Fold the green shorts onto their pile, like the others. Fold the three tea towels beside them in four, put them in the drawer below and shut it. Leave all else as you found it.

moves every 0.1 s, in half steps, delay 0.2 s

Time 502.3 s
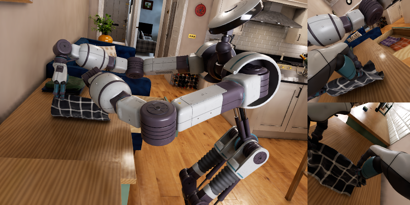C521 R393619537498599512515512402000t524553653i529572653m504561654e481581608 L440617544495595532515532407000t521459652i530442654m510441653e514578415

R505518462498502499500 L506518465496500500500
R505520462 L505520464494500499500e513494479
R506522465497500501500 L505522464495500497500e512492481
R506524465 L505522467492500498500e510494485
R505524467497500501500 L507524468492500498500e513498484
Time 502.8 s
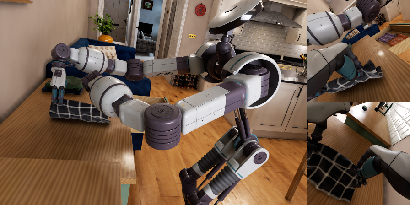C521 R394623528499599511514511402000t524553653i529572653m504561654e481584603 L441622535495596528516529405000t521459652i530442654m510441653e518577410

R505526467496500500500 L507526468490500497500
R505526469496500500500 L505528469487500498500
R505528469496500500500 L505528471487500498500
R504530470496500500500e502510487 L505530473487500498500
R505534471496500500500 L505532471487500498500
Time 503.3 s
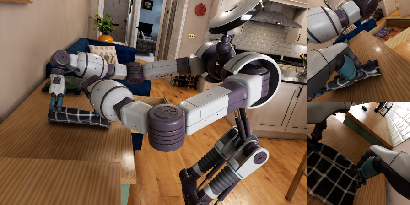C521 R396631519499600507514507401000t524553653i529572653m504561654e481588599 L443630526497598518516518403000t521459652i530442654m510441653e520576407

R504530470494500499500 L505530473487500498500
R505532471 L505530473486500497500
R503530472496500500500 L505530473486500497500
R504528475496500500500 L505526478486500497500e496484500
R504526479494500499500 L505526480487500498500e496486500
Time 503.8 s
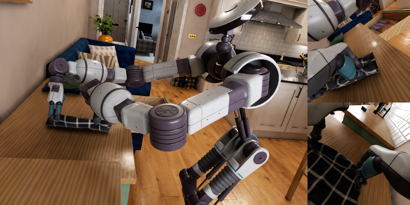C521 R397639511499600503515503401000t524553653i529572653m504561654e482592594 L444638518499600506516507402000t521459652i530442654m510441653e520575405

R504518484 L503518486490500497500
R503514490 L503514490492500498500
hold
R499502497 L501502498
hold
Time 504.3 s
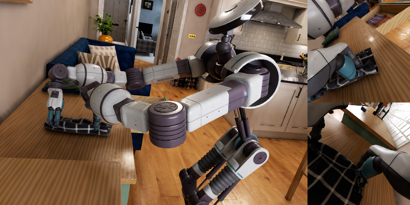C521 R398643508500600501515501401000t524553653i529572653m504561654e483594592 L444641515500600500516500401000t521459652i530441654m510441653e519573406

hold
hold
Rt502532484i500482493m502491495 Lt504467488i498520490m497509495
R499500502498502499500t500510495i500498499m501509500 Lt502487496i499498499m496492500
Rt497473502i500523502m499535503 Lt500519502i500468503m497467503
R500500500498500499500t497455501i500535501m500548501 Lt500538501i500451501m499455502
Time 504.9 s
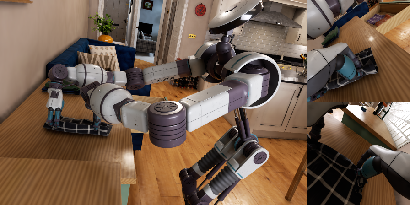C521 R398643508500600500514500401000t524554652i530575654m505566654e483594592 L445641515500600500516500401000t521456652i530438654m507437653e520573406

R500500500t498453502i500534501m501538500 L500500500498500499500t500541501i500456500m499464501
R500500500498500499500t500471499 Lt500523499i500475498m499481499
Rt500489499m501506499 L499498502498500499500t500507499m499489499
R501500503498500499500t500497499
R501500503497500501500 L500500500498500499500
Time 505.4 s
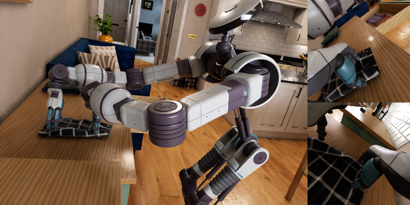C521 R398643508500600499514499401084t522506654i530611655m506610655e483594592 L445641515500600499516499401083t521495653i530390655m506394655e519573406

hold
R500500500498500499500 L500500500497500501500
hold
R500500500498500499500 L500498500498500499500
L500500500
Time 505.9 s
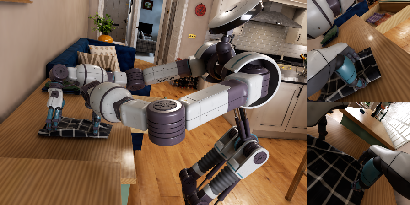C521 R398643508501600497514497401085t521506653i530611655m506611655e484595593 L445641515500600497516497401086t521495653i530389655m506389655e519572407

R499500502497500501500 L499500502498500499500
hold
R500500500498500499500 L500498500497500501500
R500500500496500498500 L500500500
L500500500498500499500
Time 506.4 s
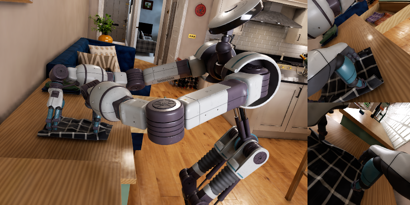C521 R398643508501600496514496401085t521506653i530611655m506611655e484596593 L445641515501600495516495401086t521495653i530389655m506389655e518571407

hold
R500498500 L499498502498500499500
R500498500497500501500
L500500500497500501500
R501500503498500499500
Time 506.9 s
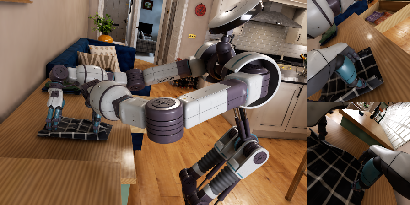C521 R398643508501600494514494401085t521506653i530611655m506611655e484596593 L445641515501600494516494402086t521495653i530389655m506389655e517571408

R500500500498500499500 L500500500498500499500
R500500500498500499500
R500500500498500499500 L499498502498500499500
R500500500498500499500
hold
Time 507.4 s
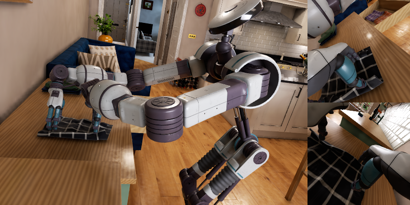C521 R398643508502600492514492401085t521506653i530611655m506611655e484596594 L445641515502600492516492402086t521495653i530389655m506389655e517570408

hold
R500500500
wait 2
R500502500 L501502498
R500506500502500501500 L502502496
R500510500504500502500 L502502492
R501512498504498500500 L501502489
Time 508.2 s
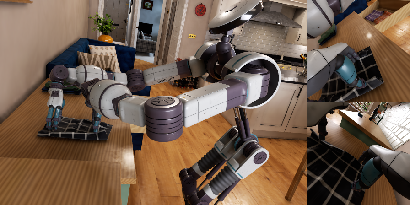C521 R398644509502600492514492401085t521506653i530611655m506611655e484597594 L445641515502600492516492402086t521495653i530389655m506389655e517570408

R501516498506498501500 L502504487
R500518500508500502500 L503506486498500499500
R500516500 L502506487
R500514500505500503500 L503504490
R500512500 L502502492
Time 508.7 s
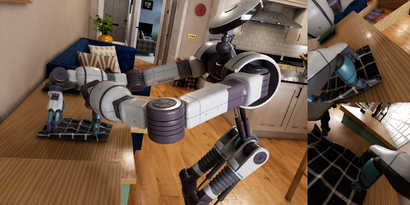C521 R398647508501600497515497401085t521506653i530611655m506611655e484597592 L445642511502600491516491402086t521495653i530389655m506389655e518571407

R501508498504500500500 L501500494
L500500496
hold
hold
hold
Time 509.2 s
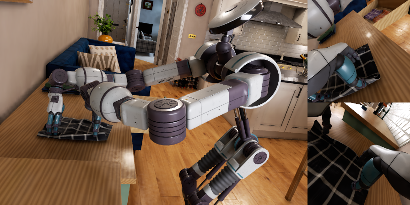C521 R398649509500600500515500401085t521506653i530611655m506611655e484597591 L445643510502600491516491402086t521495653i530389655m506389655e519571406

L502500496
L503502490
L503504481e509494487
L504504475
L504502470
L505504467
L506502465
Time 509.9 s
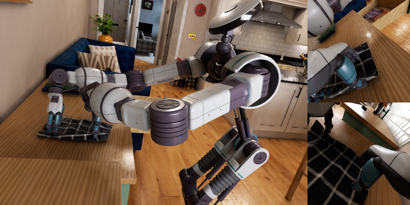C521 R398649509500600500515500401085t521506653i530611655m506611655e484597591 L446643505502600491516491402086t521495653i530389655m506389655e521570402

L506502465
L505500464
L505500467e519494480
L505500467e519492480
L506498465e519494480
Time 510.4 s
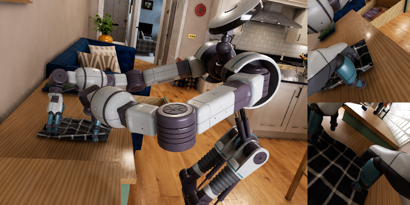C521 R398649508500600500515500401085t521506653i530611655m506611655e484597591 L448644497502600491516491402086t521495653i530389655m506389655e527570397

L506496465500500500500e519496480
L505494464
L505496467
L507500468
L505504467
